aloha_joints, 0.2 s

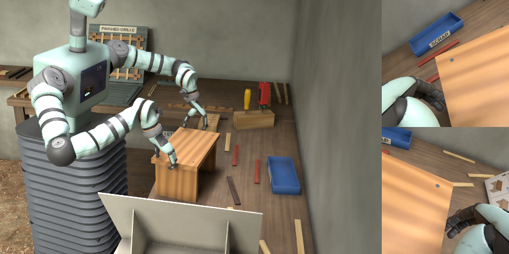R joints 50 53 -34 114 91 -113 115, 491 -187 162, -20 30 -93, 91 -29 -29, 54, tips 13 6 105, 18 73 105, 3 73 105. L joints 66 48 -52 110 95 -110 129, 488 101 164, -26 -32 -91, -88 -31 36, 55, tips 13 -5 105, 17 -73 105, 3 -73 105. Torso joints 240. Base. Camera 1039 -1409 893, -32 86 -41, 93 36 2
[1.151, 0.839, -0.906, 1.916, 1.663, -1.913, 2.247, 0.68, 0.013, -0.005, 0.105, 0.017, -0.073, 0.105, 0.003, -0.073, 0.105, 0.869, 0.931, -0.595, 1.997, 1.595, -1.970, 2.009, 0.67, 0.013, 0.006, 0.105, 0.018, 0.073, 0.105, 0.003, 0.073, 0.105, 0.240, 0.000, 0.000, 0.000]

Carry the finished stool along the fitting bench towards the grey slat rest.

[1.144, 0.825, -0.894, 1.918, 1.657, -1.889, 2.212, 0.50, 0.013, -0.005, 0.105, 0.024, -0.057, 0.105, 0.003, -0.073, 0.105, 0.865, 0.918, -0.587, 1.999, 1.596, -1.949, 1.975, 0.49, 0.013, 0.006, 0.105, 0.025, 0.060, 0.104, 0.004, 0.073, 0.105, 0.240, 0.002, -0.007, 0.001]
